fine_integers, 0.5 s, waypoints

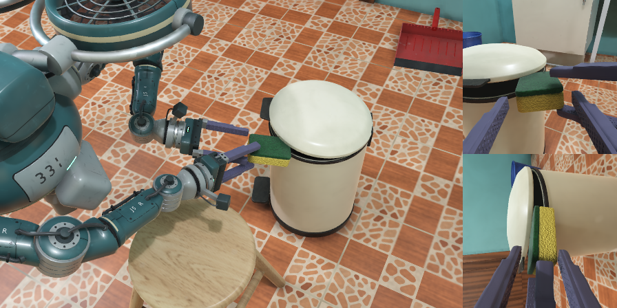R 328 315 386, 32 89 -32, -16 -28 -95, 46. L 295 335 385, 88 42 -25, 45 -89 8, 80. Camera 664 -245 1183, -36 53 -77, 87 49 -7
32803,31536,38597,-18619,3760,-1942,4612,29509,33526,38513,-22388,-6006,-17736,8000

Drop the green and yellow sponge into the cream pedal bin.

32872,31529,38600,-18475,3709,-2005,4612,32138,34788,37849,-22286,-6003,-17793,8000
